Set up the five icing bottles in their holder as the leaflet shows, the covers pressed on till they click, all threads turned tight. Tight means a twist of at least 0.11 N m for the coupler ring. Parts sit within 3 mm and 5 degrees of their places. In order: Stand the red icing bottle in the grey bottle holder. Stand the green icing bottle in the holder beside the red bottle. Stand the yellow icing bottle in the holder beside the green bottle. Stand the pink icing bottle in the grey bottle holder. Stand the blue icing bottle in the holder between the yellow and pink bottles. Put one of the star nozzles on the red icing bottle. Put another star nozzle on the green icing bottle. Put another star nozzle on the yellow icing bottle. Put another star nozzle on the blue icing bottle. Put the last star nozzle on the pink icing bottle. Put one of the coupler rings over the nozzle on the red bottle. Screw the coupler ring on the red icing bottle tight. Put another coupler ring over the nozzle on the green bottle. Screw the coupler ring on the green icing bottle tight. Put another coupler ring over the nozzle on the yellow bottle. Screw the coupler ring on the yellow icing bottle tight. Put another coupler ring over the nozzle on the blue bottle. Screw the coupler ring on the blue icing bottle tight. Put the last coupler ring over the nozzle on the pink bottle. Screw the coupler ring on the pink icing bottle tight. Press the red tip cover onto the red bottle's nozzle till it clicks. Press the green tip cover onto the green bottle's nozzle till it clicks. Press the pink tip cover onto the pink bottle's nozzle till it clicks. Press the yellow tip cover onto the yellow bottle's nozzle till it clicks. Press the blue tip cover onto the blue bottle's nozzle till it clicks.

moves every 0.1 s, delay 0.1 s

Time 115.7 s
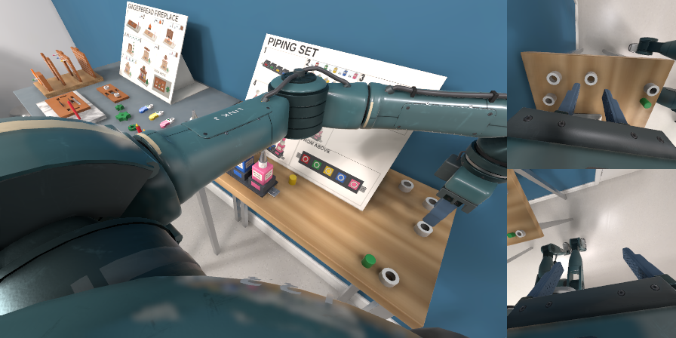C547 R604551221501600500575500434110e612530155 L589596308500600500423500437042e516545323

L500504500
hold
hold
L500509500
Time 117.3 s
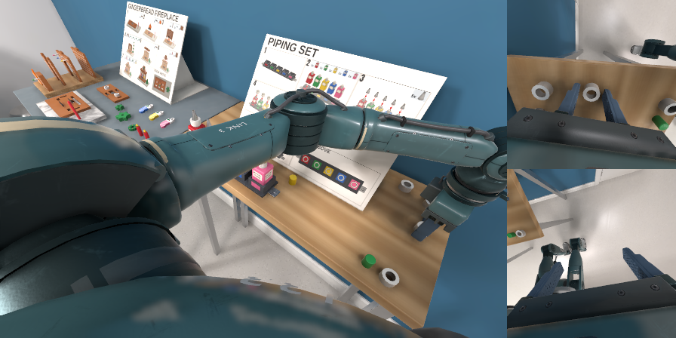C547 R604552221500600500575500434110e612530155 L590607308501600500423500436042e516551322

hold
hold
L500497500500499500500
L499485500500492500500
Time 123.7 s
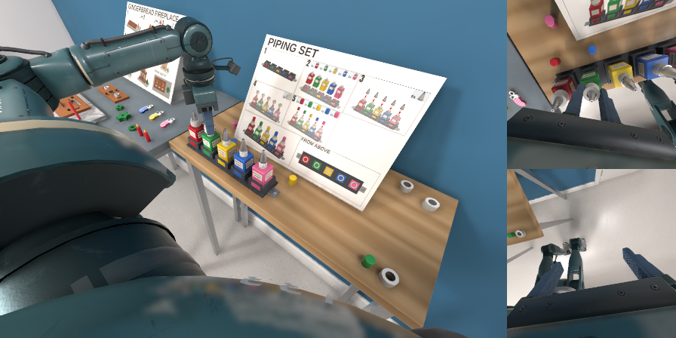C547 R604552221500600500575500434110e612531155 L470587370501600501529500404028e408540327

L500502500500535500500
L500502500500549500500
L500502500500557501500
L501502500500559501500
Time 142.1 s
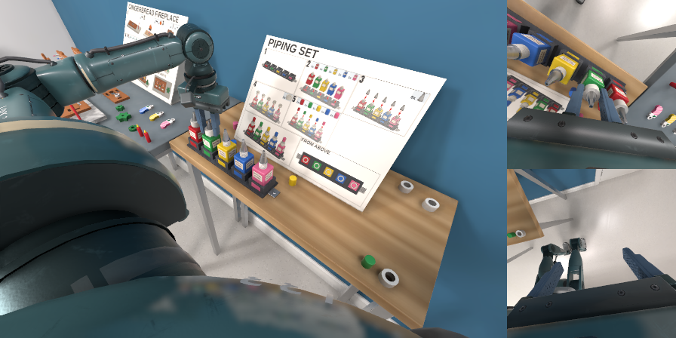C547 R604552221501600500575500434110e612531155 L470590370501600502407500538028e408543327

hold
L501500500500510500500
L501500500500518500500
L501500500500514500500
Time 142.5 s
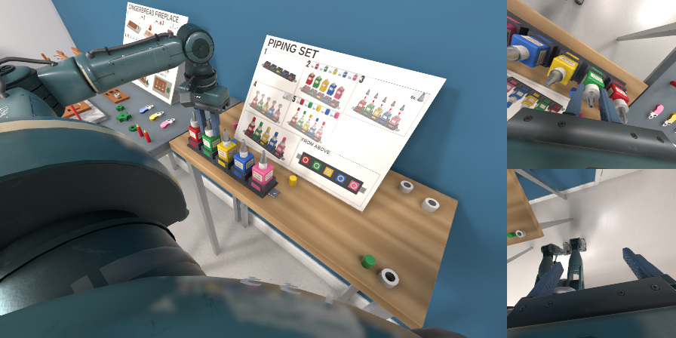C547 R604552221501600500575500434110e613531155 L470590370500600502409499542028e408544327

hold
hold
L500500500500502499514
hold
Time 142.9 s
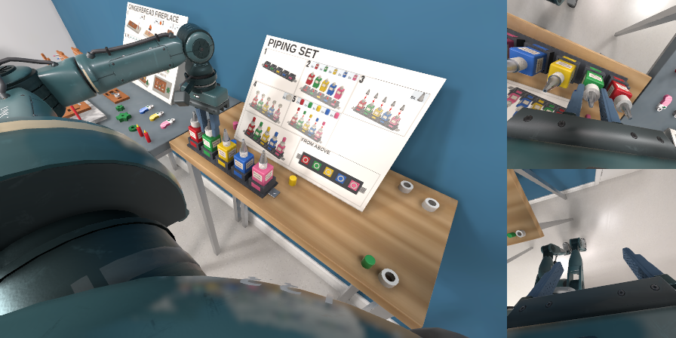C547 R604552221501600500575500434110e612531155 L470590370500600502415499553028e408544327

L500500500500501500500
hold
L500497500
L501484500500498500500
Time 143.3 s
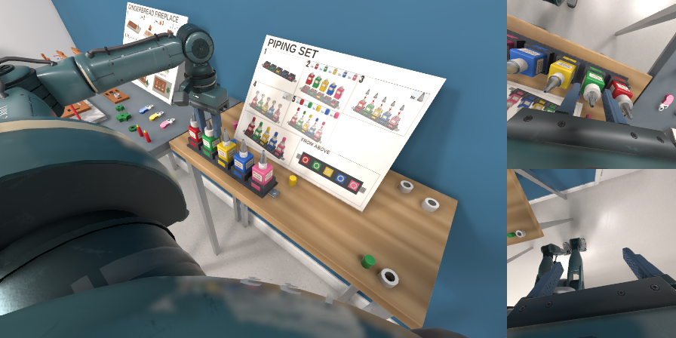C547 R604552221501600500575500434110e612531155 L470590370501600502416500554042e408544327

L504469499499494500500e507502507
L513461493499488500500e517509513
L524462485498482501500e525516518
L535476478498478501500e530515520
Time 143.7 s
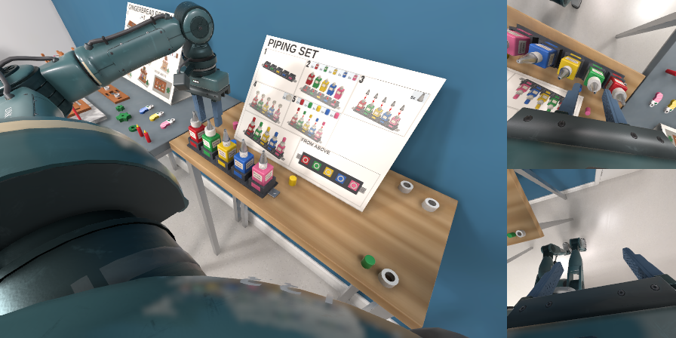C547 R604552221501600500575500434110e613531155 L472579369501600501411500546042e411545330

L544490473498477501500e532506520
L548500470498477500500e531501518
L548502470498477500500e530497516
L549504469498476500500e534493516
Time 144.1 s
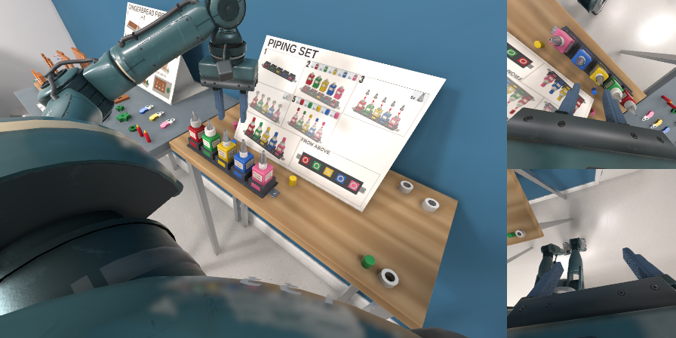C547 R604552221501600500575500434110e612531155 L489573358500600499401500516042e424549338

L549504470498476500500e535490515
L548504470498477499500e536489513
L548503470497477499500e537488511
L548503470497476499500e540491509
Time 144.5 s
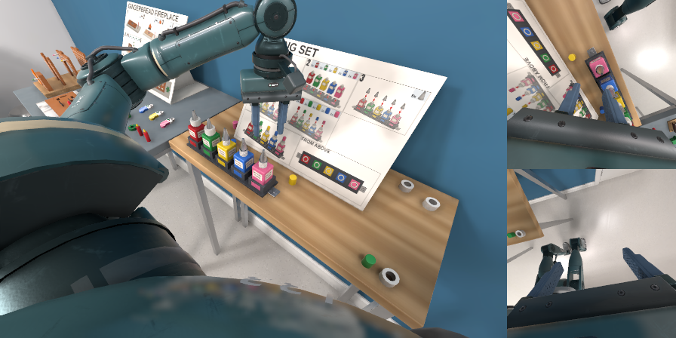C547 R604551221500600500575500434110e613530155 L510573346501600496402500482042e439544344

L548504470498476498500e543495506
Re499499499 L548504470499476498500e544499503
L548504470498476498500e547501501
L549504471498477498500e546501499
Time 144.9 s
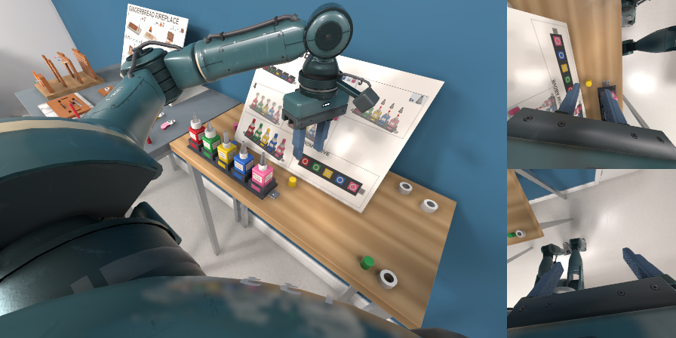C547 R604553221501600500575500433110e612531154 L530577333504600494414501450042e457543347

L550503471498477498500e549500495
L549505473499477499500e548501492
L551504476499476498500
L553507482499476498500
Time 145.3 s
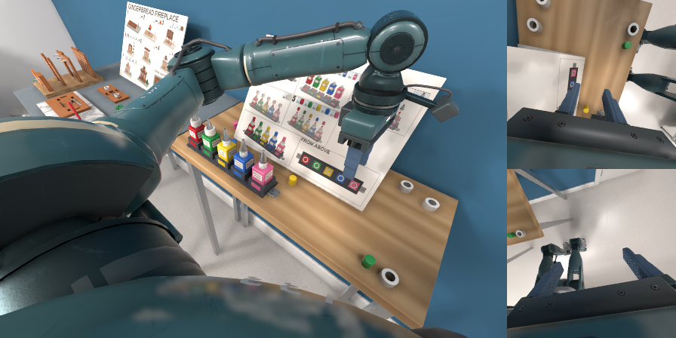C547 R604552221501600500575500434110e612530155 L551577321508599494435501424042e477543345

L554507488499477498500
L556508496499477497500
L556509504500477497500
L554512511500476498500
